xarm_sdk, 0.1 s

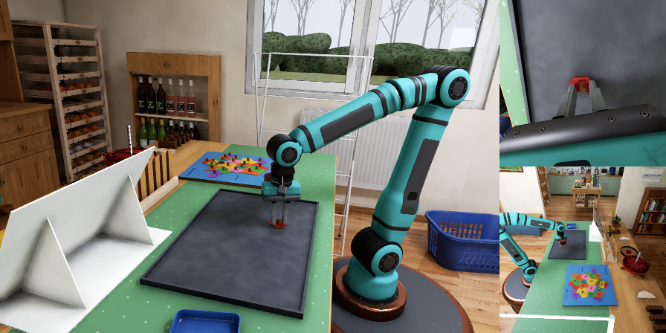R 407 172 32, 0 0 -100, 94 33 0, 24. Camera 349 1089 527, 16 -93 -33, -98 -18 4
arm.set_servo_cartesian([406.9, 172.1, 32.0, -179.9, -0.1, 109.1])
arm.set_gripper_position(188)

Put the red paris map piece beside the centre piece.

arm.set_servo_cartesian([406.9, 172.1, 31.9, -179.9, -0.1, 109.1])
arm.set_gripper_position(2)
